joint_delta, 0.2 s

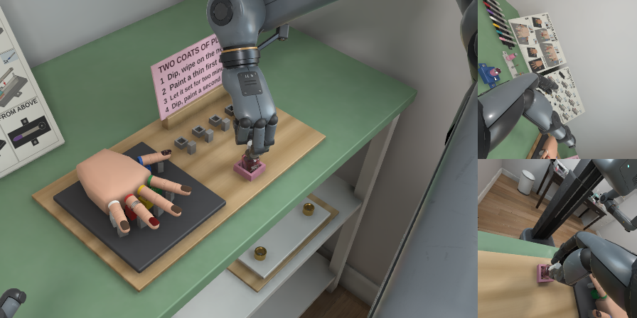R joints 66 83 -102 82 -47 79 35, 411 -364 71, 0 2 -100, -75 66 1, 9, tips 17 33 124, 24 57 124, 6 59 125, -14 43 57. L joints -34 23 0 131 -88 22 -141, 441 168 267, 48 -86 15, -86 -43 28, 96, tips 17 13 122, 29 -106 123, 6 -107 125, -18 -107 121. Torso joints 682. Base. Camera 133 280 702, 31 -65 -69, -87 -49 8

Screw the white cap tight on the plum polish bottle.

R502492499495490508487502t500500500i500501500m500501500r500499500 L501500500499499500502500
